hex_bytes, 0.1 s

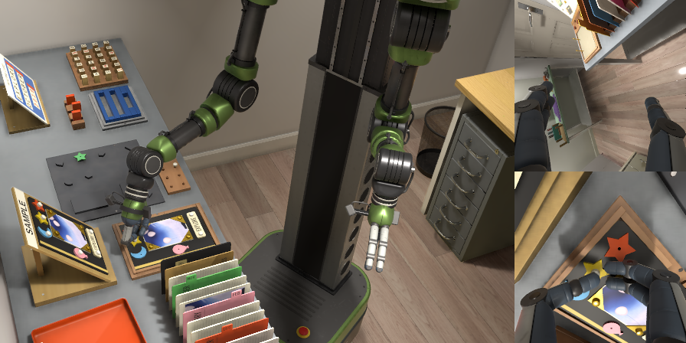R -229 1424 1243, -1 100 -2, 32 2 95, 6, tips 0 -9 124, 12 14 131, -12 14 130. L 355 1194 999, -16 65 -74, 13 76 64, 126, tips 0 75 145, 12 -74 147, -12 -74 147. Base. Camera 1434, 5 68 73, 100 -8 0

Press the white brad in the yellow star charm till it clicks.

800800800800800800CE68007F08068008008008008008008008008008068037FC000800800800800800800800800800800800800
